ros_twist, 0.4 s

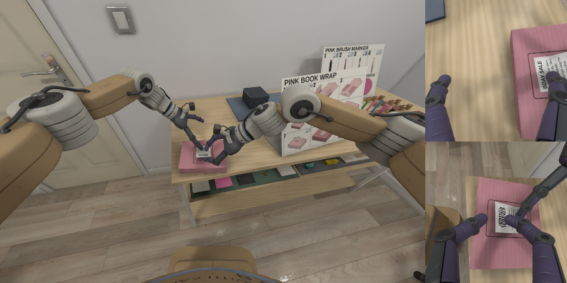R 428 18 81, 12 68 -72, 98 3 19, 24, tips 0 -21 146, 0 20 146. L 564 48 56, 9 -65 -76, -99 -2 -10, 126, tips 0 81 143, 0 -75 146. Base. Head 0 46. Camera 112 0 470, 69 0 -72, 0 -100 0

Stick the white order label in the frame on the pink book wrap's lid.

right_twist: {linear: {x: -0.007, y: -0.160, z: 0.112}, angular: {x: 0.02, y: -0.46, z: 0.01}}
right_gripper: {position: 0.024}
right_thumb: {thumb_x: 0.000, thumb_y: 0.000, thumb_z: 0.000}
right_index: {index_x: 0.000, index_y: 0.000, index_z: 0.000}
left_twist: {linear: {x: -0.001, y: 0.000, z: 0.000}, angular: {x: 0.00, y: 0.00, z: 0.00}}
left_gripper: {position: 0.123}
left_thumb: {thumb_x: 0.000, thumb_y: -0.009, thumb_z: 0.003}
left_index: {index_x: 0.000, index_y: 0.000, index_z: 0.000}
cmd_vel: {linear: {x: 0.000, y: 0.000}, angular: {z: 0.000}}
head: {pan: 0.00, tilt: 0.00}
